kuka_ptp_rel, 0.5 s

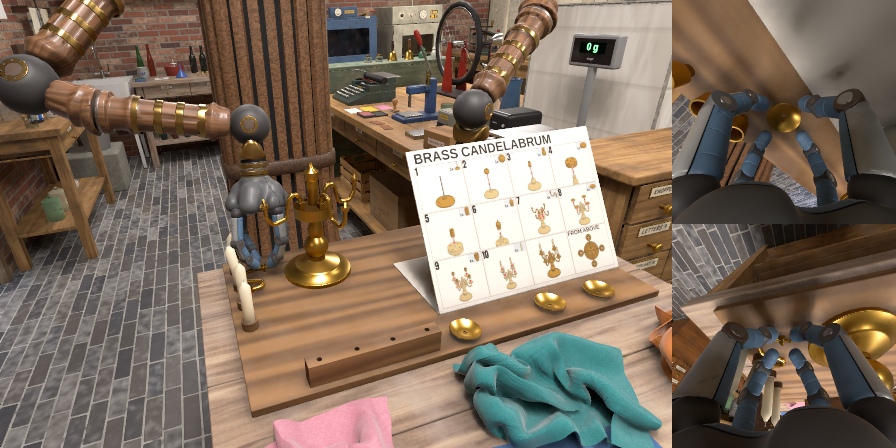R joints 60 56 -130 122 26 -81 49, 460 -157 44, 23 -5 -97, 82 54 17, 30, tips 0 -25 179, 25 0 179, 0 24 179, -25 0 179. L joints 60 79 -134 111 59 -55 -106, 493 316 38, 0 0 -100, 99 13 0, 64, tips 0 41 179, 42 0 179, 0 -42 179, -41 0 179. Torso joints 561. Base. Camera 1278 -249 515, -86 27 -44, 32 95 -4

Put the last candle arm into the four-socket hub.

R: PTP_REL {A1 -0.04, A2 -0.24, A3 -0.19, A4 -1.00, A5 -0.18, A6 0.77, A7 -0.28}
R: GRIP(24.6)
R: SET_thumb({thumb_x 0.0, thumb_y 5.8, thumb_z -0.2})
R: SET_index({index_x -4.8, index_y 0.0, index_z -0.2})
R: SET_middle({middle_x 0.1, middle_y -5.4, middle_z -0.2})
R: SET_ring({ring_x 4.9, ring_y -0.1, ring_z -0.4})
L: PTP_REL {A1 -0.04, A2 0.00, A3 0.02, A4 -0.07, A5 0.07, A6 0.01, A7 -0.06}
L: GRIP(63.7)
